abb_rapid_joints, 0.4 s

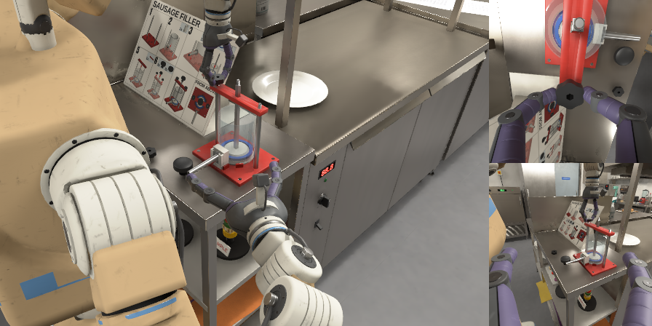R joints -4 48 -6 140 -45 14 146, 260 -91 278, 18 98 -7, 98 -18 -3, 126, tips 0 -74 146, 0 74 147. L joints 120 35 -124 88 -75 25 163, 435 332 219, 0 0 -100, -91 -40 0, 26, tips 0 21 146, 0 -22 146. Torso joints 629. Base. Camera -31 -616 778, 40 68 -62, 88 -48 4
T_ROB_R: MoveAbsJ [-4.2,47.7,-5.6,140.0,-44.6,14.3,146.2], vmax, fine, tool0;
T_ROB_R: g_MoveTo 126.1;
T_ROB_R: Set_thumb [0.0,-74.4,146.1];
T_ROB_R: Set_index [0.0,73.7,146.7];
T_ROB_L: MoveAbsJ [120.1,34.6,-124.3,88.0,-74.7,24.6,163.1], vmax, fine, tool0;
T_ROB_L: g_MoveTo 26.1;
T_ROB_L: Set_thumb [0.0,20.9,145.8];
T_ROB_L: Set_index [0.0,-21.8,145.9];
Set_torso [629.5];
Set_base [0.0,0.0,0.0];

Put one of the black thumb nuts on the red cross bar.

T_ROB_R: MoveAbsJ [-4.3,47.6,-5.6,139.9,-44.6,14.3,145.9], vmax, fine, tool0;
T_ROB_R: Set_index [0.0,73.6,146.8];
T_ROB_L: MoveAbsJ [123.0,33.0,-130.8,89.5,-68.9,26.9,122.1], vmax, fine, tool0;
T_ROB_L: g_MoveTo 11.1;
T_ROB_L: Set_thumb [0.0,8.5,140.7];
T_ROB_L: Set_index [0.0,-3.8,139.2];
